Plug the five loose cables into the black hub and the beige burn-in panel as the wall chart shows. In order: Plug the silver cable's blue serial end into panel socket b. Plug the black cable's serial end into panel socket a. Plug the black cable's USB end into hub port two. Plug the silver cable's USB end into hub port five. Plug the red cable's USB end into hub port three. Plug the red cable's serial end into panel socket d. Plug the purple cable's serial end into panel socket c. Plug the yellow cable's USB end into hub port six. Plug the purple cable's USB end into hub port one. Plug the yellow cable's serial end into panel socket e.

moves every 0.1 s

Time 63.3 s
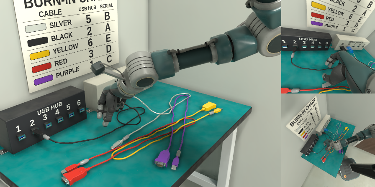C523 R474603434468594491468498595027t515525624i523568625m506568625r490540566l479539559e578537420

R529510511507476489500e512463538
R530511511508476488500e507463536
R530510511508476487500
R530510510508477488500
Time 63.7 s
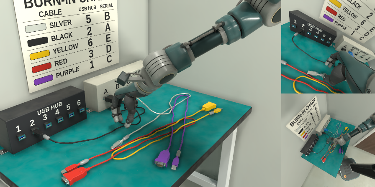C523 R489609439490599495433497574027t515525624i523568625m506568625r490540566l479539559e582521435

R524509508506481490500
R518506505504486493500
R509503502502492496500
hold
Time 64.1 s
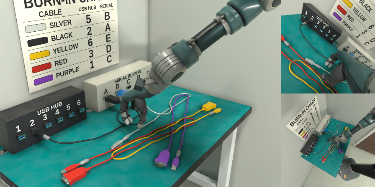C523 R496611442499600499420500561027t515525624i523568625m506568625r490540566l479539559e582513442

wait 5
R499500499
hold
R499500499
hold
hold
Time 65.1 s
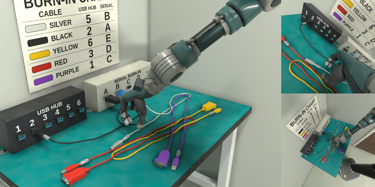C523 R496611442499600499421500561027t515525624i523568625m506568625r490540566l479539559e581513442

R497503498t500503500i500499500m500498500
R493506497501499500500t500505500i500496500m500496500
R489510496m500496500
R486512495500498500500t500503500i500496500
